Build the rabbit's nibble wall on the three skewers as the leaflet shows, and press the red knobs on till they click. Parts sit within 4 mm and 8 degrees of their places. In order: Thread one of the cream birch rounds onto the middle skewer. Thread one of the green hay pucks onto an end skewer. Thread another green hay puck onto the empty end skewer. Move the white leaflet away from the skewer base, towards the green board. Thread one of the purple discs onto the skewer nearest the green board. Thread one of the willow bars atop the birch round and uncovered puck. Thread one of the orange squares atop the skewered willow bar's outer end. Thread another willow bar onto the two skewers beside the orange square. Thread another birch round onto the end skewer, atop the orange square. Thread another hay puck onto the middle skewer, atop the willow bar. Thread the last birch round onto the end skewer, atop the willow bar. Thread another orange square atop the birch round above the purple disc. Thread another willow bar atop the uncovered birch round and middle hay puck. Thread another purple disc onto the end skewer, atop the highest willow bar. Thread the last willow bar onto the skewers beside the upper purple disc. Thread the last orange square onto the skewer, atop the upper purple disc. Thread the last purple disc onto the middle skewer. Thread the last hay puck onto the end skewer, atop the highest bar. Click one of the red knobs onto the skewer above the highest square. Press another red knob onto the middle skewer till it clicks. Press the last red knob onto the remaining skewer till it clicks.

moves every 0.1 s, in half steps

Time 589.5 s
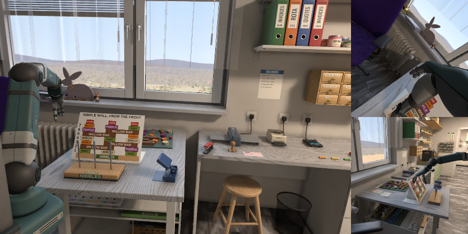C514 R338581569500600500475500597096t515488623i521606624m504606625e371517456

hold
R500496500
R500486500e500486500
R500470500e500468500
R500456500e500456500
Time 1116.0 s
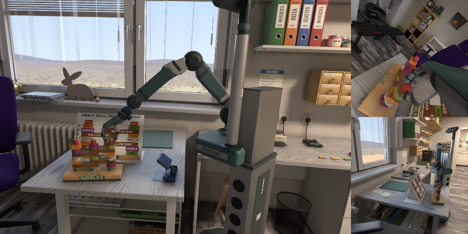C514 R423600528498600499400498496016t512530623i526560624m507562624e524497538

R503526498
R503524498
R503518498
R502512499
R502506499
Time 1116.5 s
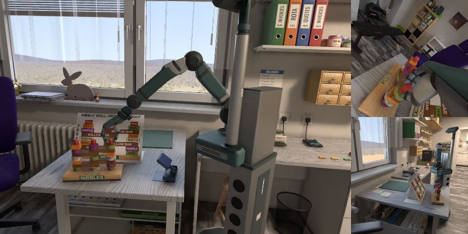C514 R423600528498600499400498496016t511531623i524561625m506563624e524497537

R502502499
R502500499
R502498499
hold
R502498499
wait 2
R502496499t504518495i498491497m500491497
Rt500499500i500499500m500499500
R502494499t500498500i500502500m500502500
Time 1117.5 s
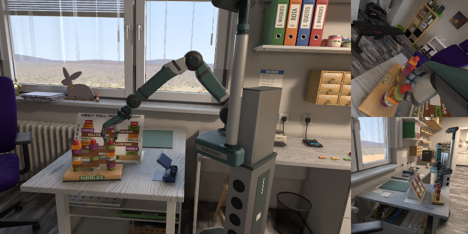C514 R423600528499600499400499496018t511529624i524562625m506564625e524496537

R503494501t500497500i500504500m500504500
R503488501t501491500i500511500m500510500
R503482501t503481500i500522499m500519499
R502468499t503485500i500517499m500516499
R504454499i499509500m500508500
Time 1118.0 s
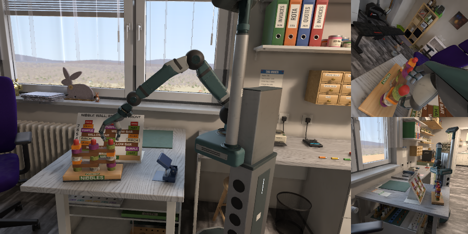C514 R424596528499600499400499496053t513513624i524581625m506582625e526495538

R516432502t502498500
R531418503t501500501
R554420505i500499500m500499500
R569434506502498499500
R569454506
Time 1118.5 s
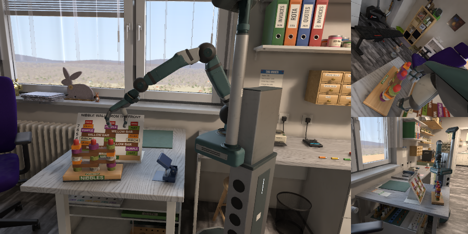C514 R434578529498600499400498495056t515511625i524583625m506583625e542485538

R562472506501498497500
R548488504
R536494503501500497500
R521496503
R511498502
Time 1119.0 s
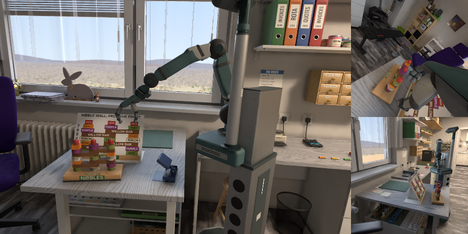C514 R445573530500600500400499495056t515512625i524582625m506583625e553481539

hold
R502500499
hold
hold
hold
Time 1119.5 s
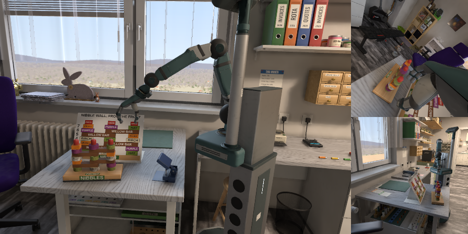C514 R446573530500600500400500495056t515512625i524582625m506583625e553481539

hold
hold
hold
hold
hold
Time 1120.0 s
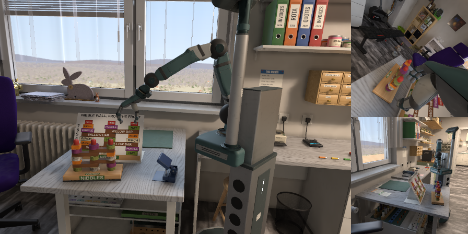C514 R446573529500600500400500495056t515512625i524582625m506583625e553481539

done
